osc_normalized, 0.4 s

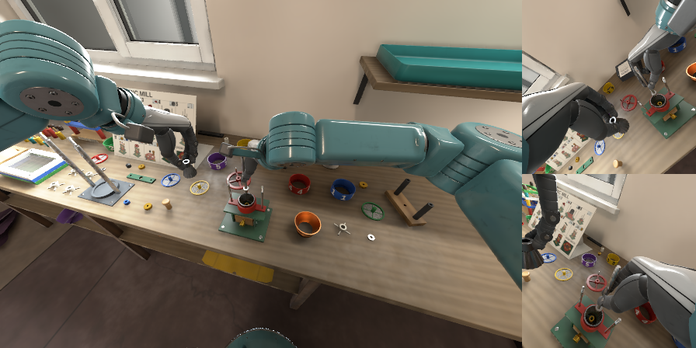R 485 41 202, 1 37 -93, 100 -1 0, 0, tips 16 36 125, 16 54 126, 7 44 66. L 457 168 273, 0 0 -100, -95 32 0, 8, tips 15 -35 124, 24 -59 125, 7 -58 125. Base. Head 0 45. Camera 166 0 523, 71 0 -71, 0 -100 0

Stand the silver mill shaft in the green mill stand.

[0.002, -0.001, -0.134, 0.000, 0.000, 0.000, 1.00, 0.000, 0.000, 0.000, 0.000, 0.000, 0.000, 0.000, 0.000, 0.000, 0.000, 0.000, 0.000, 0.000, 0.000, 0.000, 1.00, 0.000, 0.000, 0.000, 0.000, 0.000, 0.000, 0.000, 0.000, 0.000, 0.000, 0.000, 0.000, 0.000, 0.000]
